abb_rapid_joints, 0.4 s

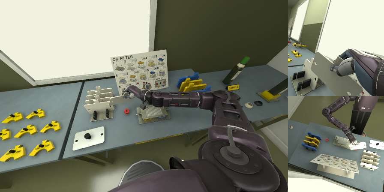R joints 54 57 -80 120 -16 -20 110, 493 -45 177, 32 66 -68, 79 22 58, 0, tips 16 36 104, 18 47 106, 5 44 105, -10 40 101, -22 41 91. Torso joints 733. Base. Head -20 50. Camera 123 -29 600, 60 -22 -77, -34 -94 0
MoveAbsJ [53.9,57.3,-79.6,119.8,-15.9,-20.2,109.8], vmax, fine, tool0;
g_MoveTo 0.0;
Set_thumb [16.2,36.2,103.7];
Set_index [18.0,46.9,105.6];
Set_middle [5.3,43.5,104.8];
Set_ring [-10.1,40.4,101.2];
Set_little [-22.2,41.2,91.2];
Set_torso [733.2];
Set_base [0.0,0.0,0.0];
Set_head [-20.1,50.0];

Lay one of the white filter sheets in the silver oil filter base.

MoveAbsJ [14.0,60.7,-42.3,124.9,-57.2,-15.8,124.8], vmax, fine, tool0;
Set_thumb [16.2,72.3,78.6];
Set_index [15.6,21.3,91.1];
Set_middle [4.4,33.1,99.1];
Set_ring [-9.6,39.0,100.4];
Set_little [-22.5,41.7,91.3];
Set_base [0.0,-0.1,0.0];
